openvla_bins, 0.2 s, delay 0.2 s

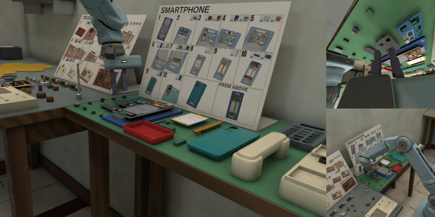R -134 -61 796, 10 99 6, 95 -11 30, 17. Camera 222, 4 -96 -28

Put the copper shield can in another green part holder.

146 130 121 134 156 136 61
